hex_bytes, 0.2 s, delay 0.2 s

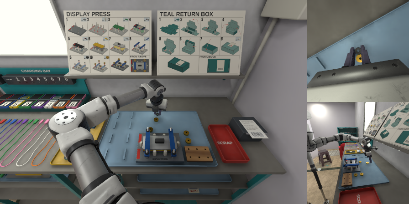R 26 522 557, 7 96 27, 97 0 -26, 18. Base. Head 0 38. Camera 563, 0 62 79, 100 0 0

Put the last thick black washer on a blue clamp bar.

6E58C664E7BD7FF8E1E45800800800800800
